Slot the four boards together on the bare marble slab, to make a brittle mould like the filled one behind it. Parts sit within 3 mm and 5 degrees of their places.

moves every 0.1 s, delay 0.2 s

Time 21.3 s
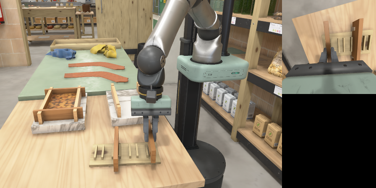C522 R505590401500599485400500496011e542491482

R493473524500527499500
R493477528500527499500
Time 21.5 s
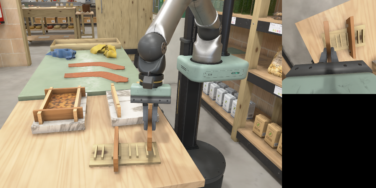C522 R505582404498599485400500509011e545484484

R492482532501527500500
R491487534501527500500
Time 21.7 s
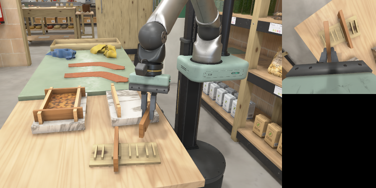C522 R503575409495599485404500530011e548477487

R491492535500527500500
R491497537500527500500
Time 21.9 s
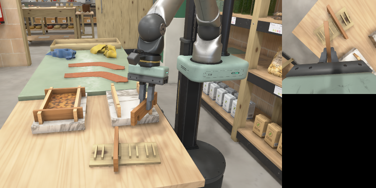C522 R501571416493599487413500549011e551472490

R491500537501527500500
R491503537501527500500e505489510
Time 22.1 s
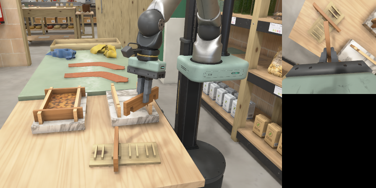C522 R499569424490599488425500566011e553467493

R491506537500526500500e504491508
R492509536500525500500e505494505
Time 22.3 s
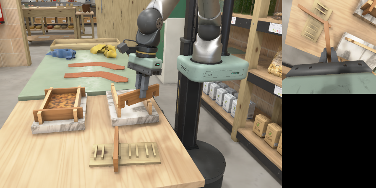C522 R498569432488599491440500580011e555464495

R493512531500521500500
R494515527500515500500
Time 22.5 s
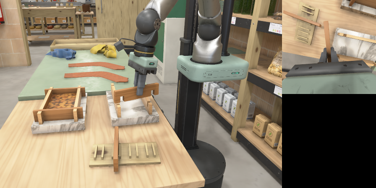C522 R495571440486599493457500590011e556462498

R496515518500508500500
R498512509
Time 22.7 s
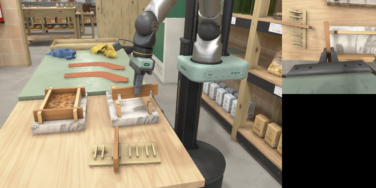C522 R494573447485599496473500596011e557461498

R499506503
R500502500500500500500
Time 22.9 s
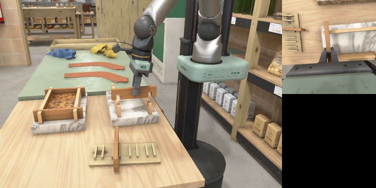C522 R493577452485599497480500598011e556462498

hold
hold
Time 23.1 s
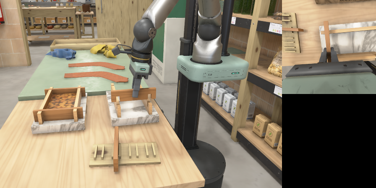C522 R493578452485599497480500598011e556462498

R500504500
R500510500
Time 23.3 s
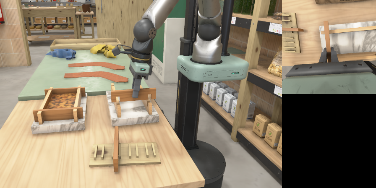C522 R493579452485599497480500598011e556462498

R501515499
R501516500
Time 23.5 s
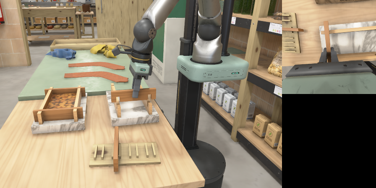C522 R493579452485599497480500598011e555463497

R500515500
R499513500
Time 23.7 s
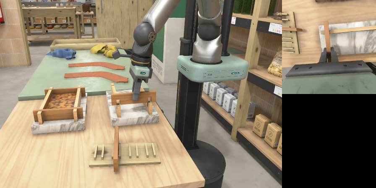C522 R493582452485599497480500598011e555464496

R500512500
R500512500
